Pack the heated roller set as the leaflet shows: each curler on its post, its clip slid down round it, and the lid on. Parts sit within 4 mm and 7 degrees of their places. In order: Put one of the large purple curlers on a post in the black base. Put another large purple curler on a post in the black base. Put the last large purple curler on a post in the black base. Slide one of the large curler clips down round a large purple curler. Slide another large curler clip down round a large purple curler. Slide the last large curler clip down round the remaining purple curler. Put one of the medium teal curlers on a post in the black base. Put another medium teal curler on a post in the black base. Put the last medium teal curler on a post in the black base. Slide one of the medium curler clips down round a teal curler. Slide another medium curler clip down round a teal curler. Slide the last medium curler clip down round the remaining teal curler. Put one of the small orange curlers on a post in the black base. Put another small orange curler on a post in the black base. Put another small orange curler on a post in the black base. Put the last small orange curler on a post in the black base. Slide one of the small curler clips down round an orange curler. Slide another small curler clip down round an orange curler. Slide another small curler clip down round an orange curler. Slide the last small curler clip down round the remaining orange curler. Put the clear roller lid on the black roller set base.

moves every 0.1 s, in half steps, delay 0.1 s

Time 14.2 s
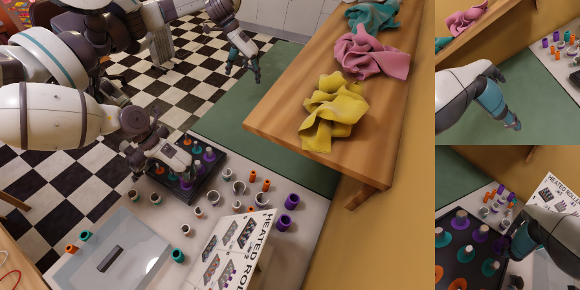C551 R462654343501600500586499449019t522531653i523584655m509556578e350540313 L522621436499600497413500549077t522510652i522381654m508445593e504583567

R500484498t500499500 L532540395484486510500t500490500i500510500e535510421
R498466498t500499500i500501500 L536540381480484508500t500489500i500510500
R484454494t500497500i500503500e456482511 L536538373478482508500t500489500i500511500
R462454487t500494500i499506500m500499504e428496509 L536540373478482508500t500489500i500511500e532532399
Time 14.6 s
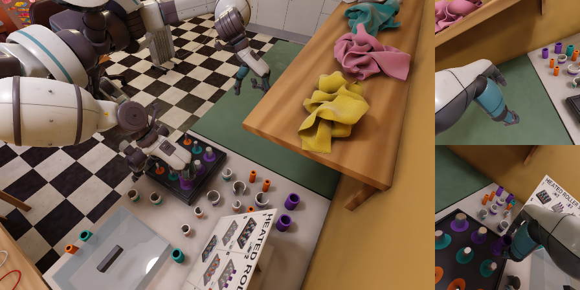C551 R462649343501600500586499449022t522529653i523586655m509556578e348537314 L529629413493599485408499540057t522497653i522395654m508445593e511585550

R434468475t500495500m500498509 L536538371476482508500t500489500i500511500e526532400
R417484464i499503500m500498509 L534534373476482506500t500489500i500505500e520534404
R413494466m500499509 L528536392480486504500t500489500i500504500e512534416
R423488469500500502500 L524526410482488502500t500498500i500504500m500500499e507526432
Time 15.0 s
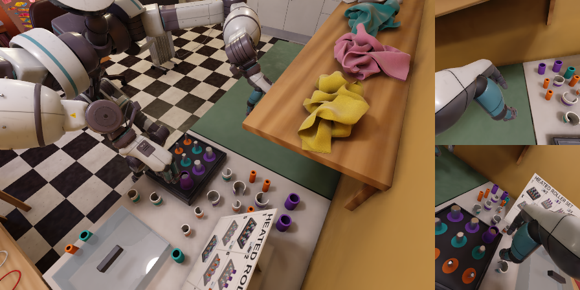C551 R448644337502600500586499449028t521524653i522591655m509554587e328541314 L537638386489595470404498529038t522484653i522405654m508445593e517592529

R426488473m500501504 L523524424484488502500t500489499i501515498m500500497e505526440
R438490477e406568504 L519524438488490500500t499500500i499500500m500501500e503528450
R456484481e428564501 L515510452490494500500t500497500m500500501e501516464
R464486485e446558501 L509512464492494500500i499493501
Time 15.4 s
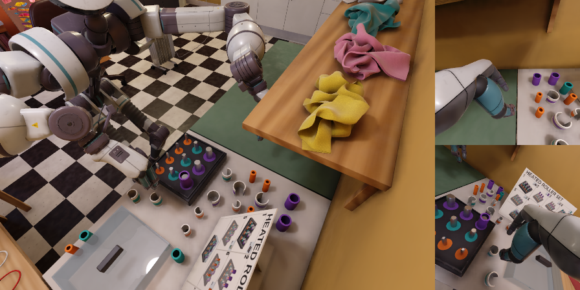C551 R434641332502600500586499449029t521524653i522591655m509555592e305554315 L542642371490591460402499522028t521477653i522412654m509446592e518597515

R468486487 L511512468492494500500
R468484489 L509510468492496500500
R468484489e462520515 L511510468494496500500
R468486487e466486523 L509510466494496500500
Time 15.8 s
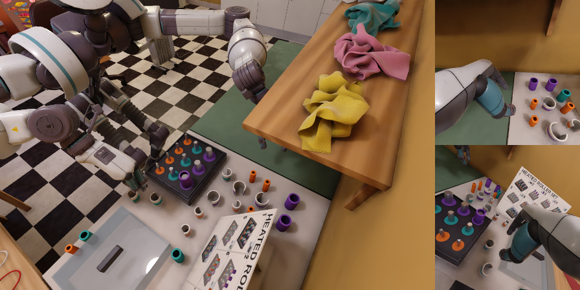C551 R427638330501600500586499449029t521524653i522591655m509555592e293567315 L544644364491589456402500519030t522477653i522408655m509446593e518600509

R468484487e467456531 L509510466494494500500
R460478485e461438545 L513514460492494502500
R448470481 L513518448490494502500
R440464477 L515520440488492500500
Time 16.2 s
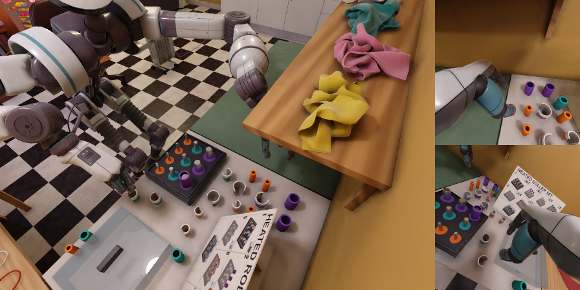C551 R420634326501600500586499449029t521524653i522591655m509555592e285560322 L546647355492587451401499515030t522477653i522408655m509446593e518602503

R440464477 L515518438488490500500e491520446
R434460475 L519524424486488500500e487524434
R427450471500500502500 L526532404482486500500e480536416
R432454473 L524540404484488500500e476542414
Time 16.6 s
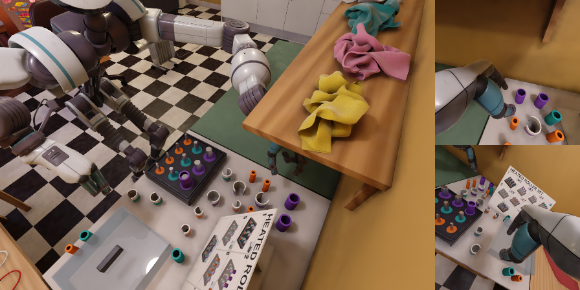C551 R406626321501600500586499449029t521524653i522591655m509555592e273545338 L551651340495582443400500508030t522477653i522407655m509446593e516607491

R452466481 L519532422486490500500e475536430
R474484490 L513524452490492500500e483524458
L508512478
hold
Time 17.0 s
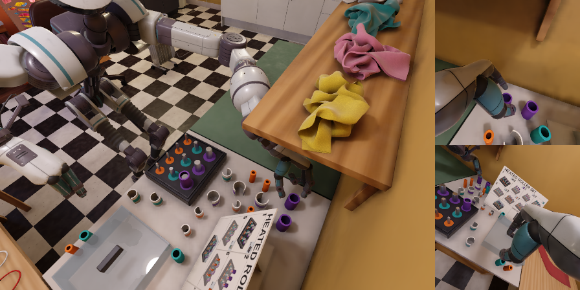C551 R397619318500600500586500449029t521524653i522591655m509555592e264539350 L554657326498577436400499502030t522477653i522407655m509446593e512614476

L500500500
hold
hold
hold
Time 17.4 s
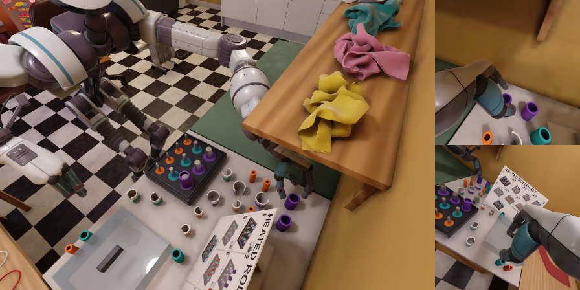C551 R398619318500600500586500449029t521524653i522591655m509555592e264539350 L555657326499577436400500502030t522477653i522407655m509446593e511615475

hold
L502500500
L506504502
L508508502
L506518502
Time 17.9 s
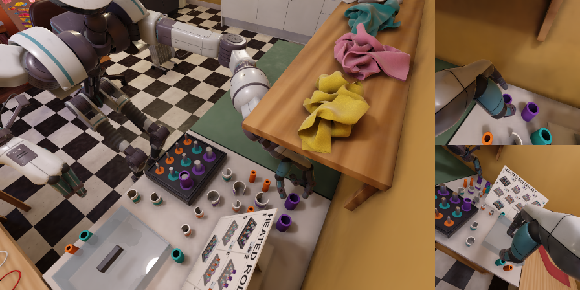C551 R398619318500600500586500449029t521524653i522591655m509555592e264539350 L555658326499577436400500502030t522477653i522407655m509446593e511615475

L504526502
L502532502
L502528500
L500518500
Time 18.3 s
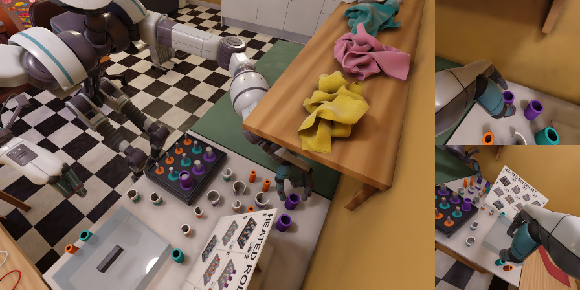C551 R398619318500600500586500449029t521524653i522591655m509555592e264539350 L556663326499577436400500502030t522477653i522407655m509446593e511618475

Le500498500
hold
hold
L500502500t500498500i500502500
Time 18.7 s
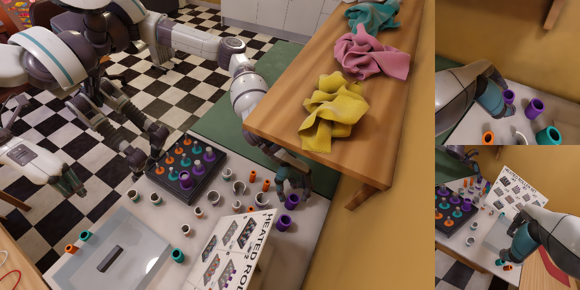C551 R398619318500600500586500449029t521524653i522591655m509555592e264539350 L556665326499577436400500502030t522477653i522407655m509446593e511618475

Lt500494500i501505500
hold
Li501505500
Lt500497500i500504500
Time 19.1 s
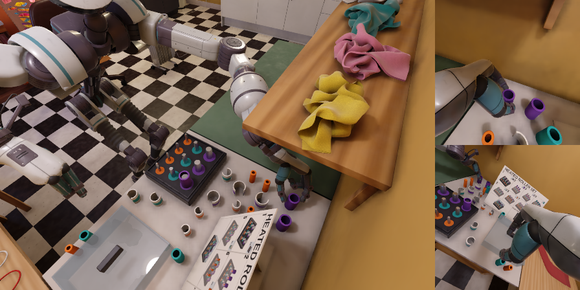C551 R398620318500600500586500449029t521524653i522591655m509555592e264539350 L556665326499577436400500502023t522472653i523412655m509446593e511618475

Lt500497500i500504500
Lt500497500i500504500
Lt500501500i499500500
Lt500497499i500504499m500500499
Lt500492498i501508498m500501496
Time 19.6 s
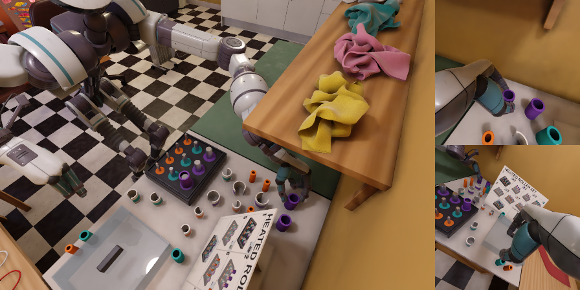C551 R398619318500600500586500449029t521524653i522591655m509555592e264539350 L556665326499577436400500502020t522471653i522415655m509446593e511618475

L498496502t501488498i502511498
L488480508m500500496
L476458518i501511498m500500496
L451426533m500500496e519464540
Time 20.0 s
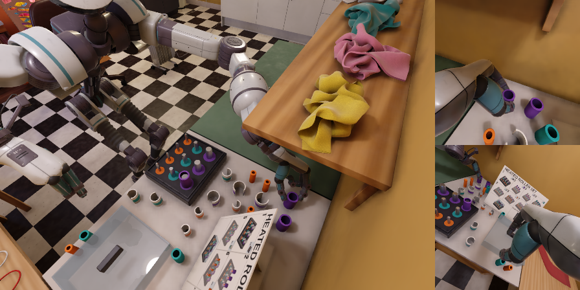C551 R398620318500600500586500449029t521524653i522591655m509555592e264539350 L554662327499577436400500502017t522468653i523416655m509446588e511618476

L427404549m500500496e523454554
L407402566500500500500t501489498m500500496e521458562
L393420576e519464568
L387454580m500500496e515476564
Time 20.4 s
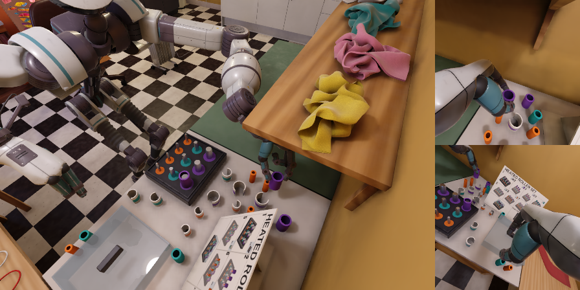C551 R398619318500600500586500449029t521524653i522591655m509555592e264540350 L538644338500576435400501501017t521469653i523416655m509446583e515611487

R500500500 L387484580e509494556
L387496578e505502548
L385498578m500499498e505502544
L385498580e503502534
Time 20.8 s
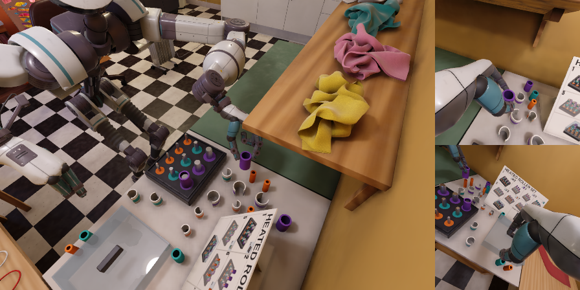C551 R398619318500600500586500449029t521524653i522591655m509555592e264539350 L514639355500576435400501501017t521469653i523416655m509446580e517609499

L387500578e502502526
L399500568e502502518
L417500559e500500508
L441502541e500502502
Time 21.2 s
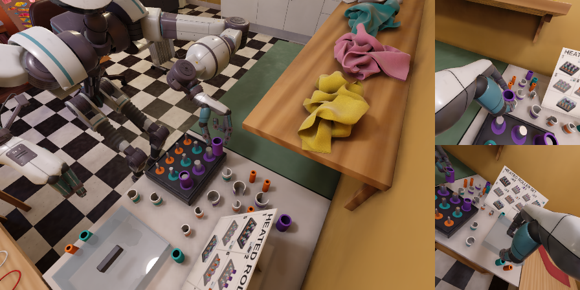C551 R398619318500600500586500449029t521524653i522591655m509555592e264539350 L492639370500576435400500501017t521468653i523416655m509445579e518609505

L462502523e500500498
L482502510
hold
hold
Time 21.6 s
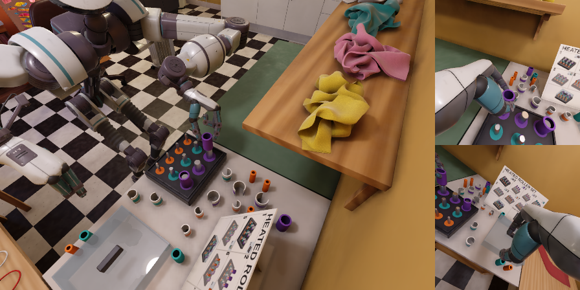C551 R398619318500600500586500449029t521524653i522591655m509555592e264539350 L485639374499577436400500501017t521468653i523416655m509445579e518610506

L500500500
hold
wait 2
L500506500
L502514498502500498500
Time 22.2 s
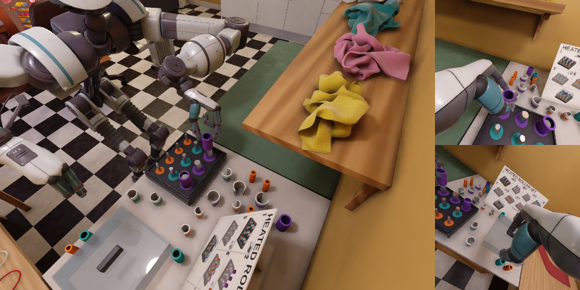C551 R398619318500600500586500449029t521524653i522591655m509555592e264540350 L485639374499577436400500501017t521468653i523416655m509445579e518609506

L502516498
L500512500
L500512500
L500516500
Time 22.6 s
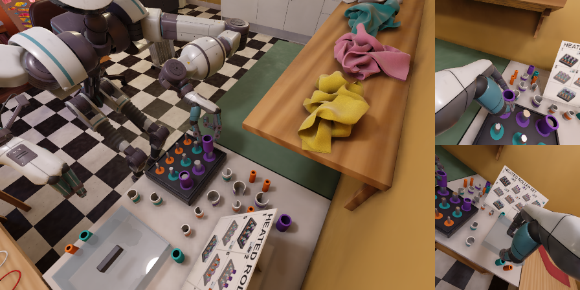C551 R398619318500600500586500449029t521524653i522591655m509555592e264540350 L485642374499577437400501502017t521468653i523416655m509445579e517611505

L500528500e498512502
L500538500e498516504
L500542500e498522506
L500540500e496524504
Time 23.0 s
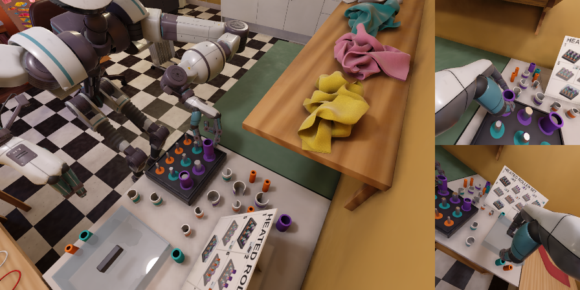C551 R398619318500600500586500449029t521524653i522591655m509555592e264539350 L485649374500577437400501501017t521468653i523416655m509445579e517614506

L500530500e498518504
L500520500e498512502
L500510502e500506504
L500502500e500500502
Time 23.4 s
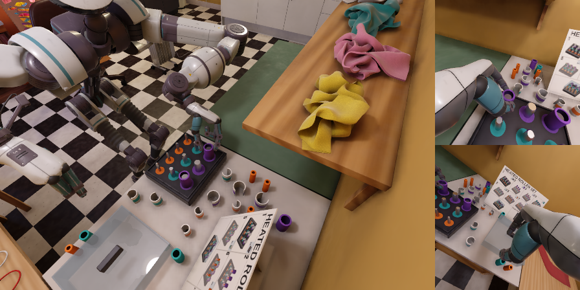C551 R398619318500600500586500449029t521524653i522591655m509555592e264539350 L485655374500577437400501502017t521468653i523416655m509445579e516618506

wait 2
Lt501492498i501508498
L500498500t500497500i500503500
Lt500501500i500499500
L500496500
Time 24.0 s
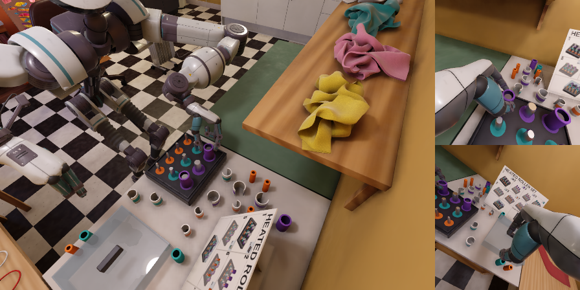C551 R398619318500600500586500449029t521524653i522591655m509555592e264539350 L485654374500577437400501501019t521469653i522415655m509445579e516618507

L500484500t500501500i500499500
L502466498t500501500
L512452486t500503500i499497500e506470492
L525450472500502500500t500506500i499494500m500501504e506464488
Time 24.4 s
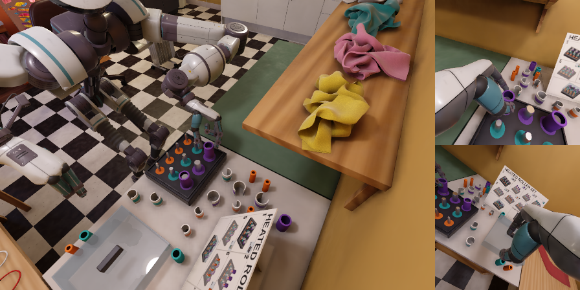C551 R398619318500600500586500449029t521524653i522591655m509555592e264539350 L485650374500577437400501501021t521471653i522414655m509445579e517616506

L543466451500504500500i499494500m500501508e502474482
L561488431500506500500m500501511e500488478
L578498413500506500500m500500508e499494468
L586502406498506500500m500499506e497496460
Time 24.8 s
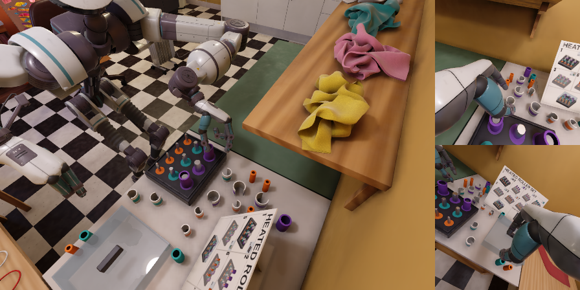C551 R397619318500600500586500449029t521524653i522591655m509555592e264539350 L496644362497578437400501505029t521476653i522408655m509446588e517611502

L588500402498508500500m500500503e495496456
L588500400498508500500m500500502e493496448
L590498400498506500500e489498440
L590502400498506500500e487498436
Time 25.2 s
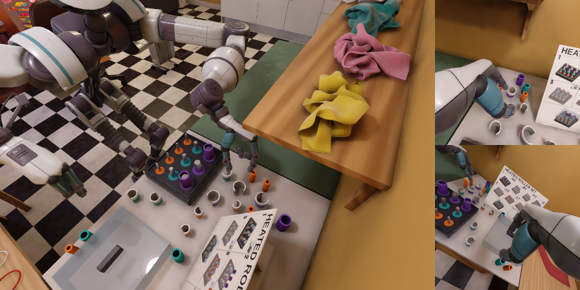C551 R398619318500600500586500449029t521524653i522591655m509555592e264539350 L514644342493578437401500510029t521476653i521407655m509446592e516609492

L590510400496506500500e483500432
L590522402496506498500e479506426
L584534407498506498500e473514424
L576544417498506498500e471520423
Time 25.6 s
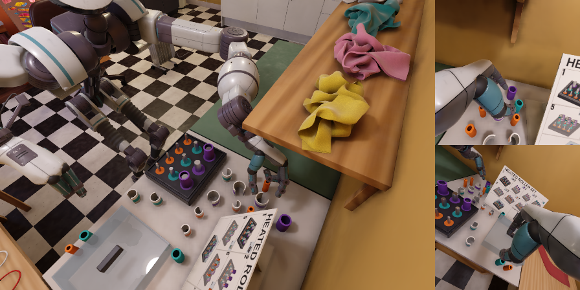C551 R398619318500600500586500449029t521524653i522591655m509555592e264539350 L533647321490577437401499516029t521476653i521407655m509446592e513609477

L559546435e471524437
L541544455496502498500e477524454
L522532476e486516474
L510522492e494512490
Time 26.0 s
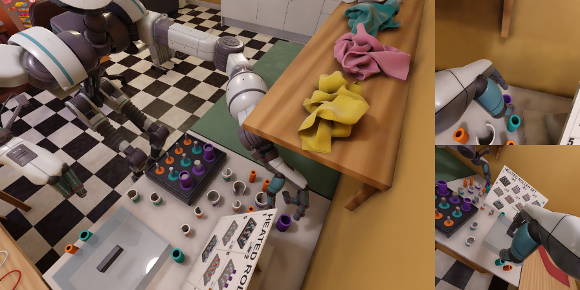C551 R398619318500600500586500449029t521524653i522591655m509555592e264539350 L544655309487577437402499519029t521476653i521407655m509446592e507612463

L502510498
hold
hold
L500502500
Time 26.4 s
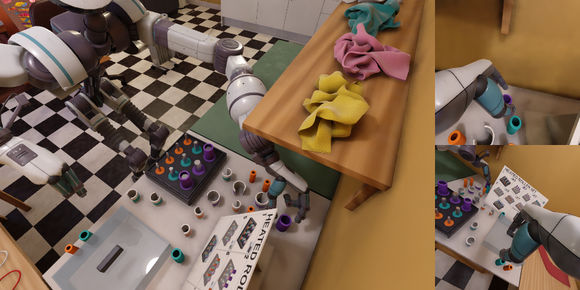C551 R398619318500600500586500449029t521524653i522591655m509555592e264539350 L545657308488576437402500519029t521476653i521407655m509446592e506614462

hold
hold
L504514502t500498500i500504500
L506530504t500495500i501508500
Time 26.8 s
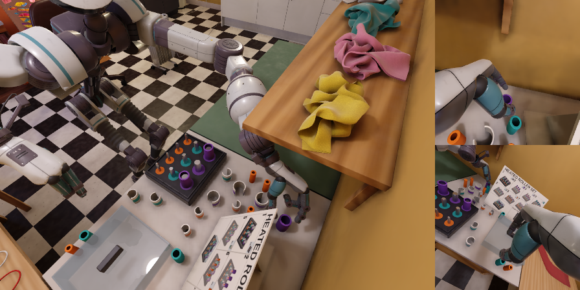C551 R398619318500600500586500449029t521524653i522591655m509555592e264539350 L545658308488576437402500519029t521476653i521407655m509446592e506614462

L504538502t500495500
L502534500t500495500i501508500
L500520500t500496500i501507500
L498508500t501500500i500502500
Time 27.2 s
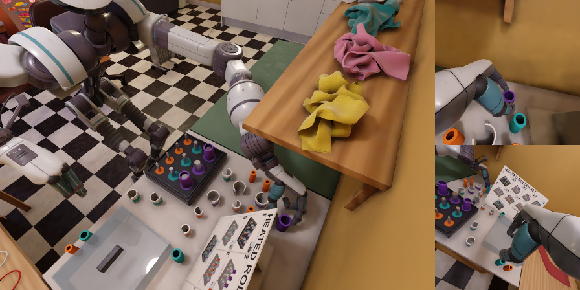C551 R398619318500600500586500449029t521524653i522591655m509555592e264539350 L546665309488577437402500519020t521471653i523416655m509446592e506618462

Lt501496499i501506498
Lt500491498i501510497m500500497
Lt500488498i502513497m500501496
L500498500502500500500
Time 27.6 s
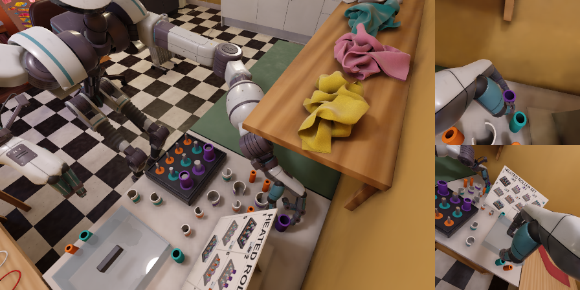C551 R398619318500600500586500449029t521524653i522591655m509555592e264539350 L545665309488576437402500519019t522471653i523418655m509446591e506619462

L498486504508500500500t501487497m500500496
L496472506512500498500m500500496e504464494
L490452512516502496500m500500496e508448496
L482444520516502496500t501489498m500500496e510448502
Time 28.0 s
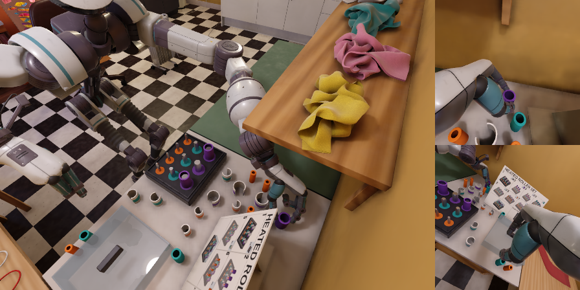C551 R398619318500600500586500449029t521524653i522591655m509555592e264539350 L545662310489580441402500519018t521470653i523418655m509446586e506615461

L473444532506502498500
L463454541494502502500m500500496
L447462549492502504500
L431462551496506502500e523488560
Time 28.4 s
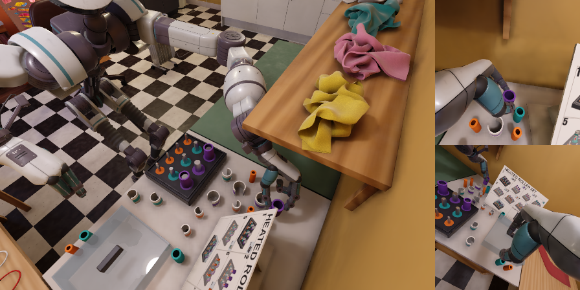C551 R397619318500600500586500449029t521524653i522591655m509555592e264539350 L538651317489581443402500520018t521471653i523418655m509446581e510608467

L415464554500508500500t502488498m500498498e521480554
L407466558502506500500e517482548
L403478562502506502500e515488548
L405484564e513492548
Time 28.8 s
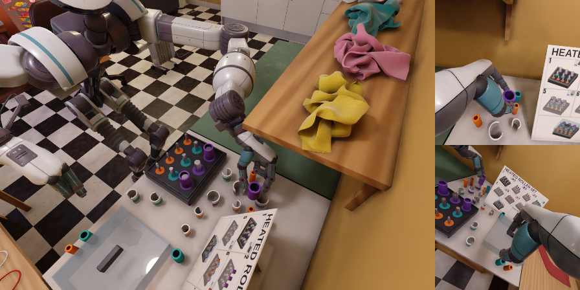C551 R397619318500600500586500449029t521524653i522591655m509555592e264540350 L520643328487581442403501523019t521470653i523418655m509445579e514606479

L405492566500506502500e511500546
L405492566498506502500e509502544
L405492566e507504540
L405492566498504504500e505504536
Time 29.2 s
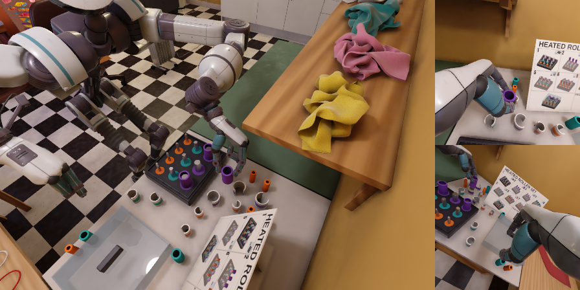C551 R398619318500600500586500449029t521524653i522591655m509555592e264540350 L500641342485580441403501526019t521470653i523418655m509444579e516605489

L409492562498506504500e505502532
L419492559498506502500e504504526
L433492549498508502500e504504526
L449496539498510504500e503504528
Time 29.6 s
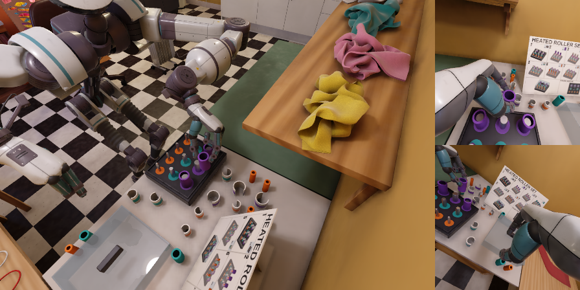C551 R398619318500600500586500449029t521524653i522591655m509555592e264540350 L481639354483578440404501529019t521470653i523418655m509444579e517607496

L467500527498510504500e503504528
L482502518498508502500
L494502508498506500500
L498502502
